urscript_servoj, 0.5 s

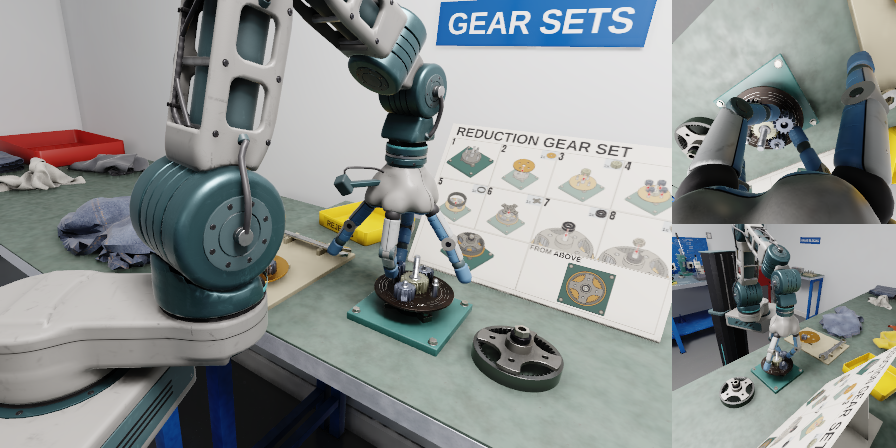R joints 74 -40 5 122 0 53 -23, 361 -336 82, 0 0 -100, 98 -20 0, 25, tips 0 -21 157, 106 0 152, 0 23 157, -106 0 152. Torso joints 578. Base. Camera -241 -349 371, 92 17 -36, 20 -98 4
servoj([1.2958, -0.6915, 0.0922, 2.1263, -0.0014, 0.9205, -0.4032])
rq_move(215)
set_thumb([0.000, -0.021, 0.157])
set_index([0.106, 0.000, 0.152])
set_middle([0.000, 0.023, 0.157])
set_ring([-0.106, 0.000, 0.152])
set_torso([0.578])
set_base([0.000, 0.000, 0.0000])

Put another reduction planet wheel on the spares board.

servoj([1.2501, -0.7647, -0.0734, 2.0941, -0.0010, 1.1178, -0.2850])
rq_move(238)
set_thumb([0.000, -0.012, 0.153])
set_index([0.103, 0.000, 0.154])
set_middle([0.000, 0.009, 0.150])
set_ring([-0.101, 0.000, 0.154])
set_base([0.000, 0.000, 0.0007])
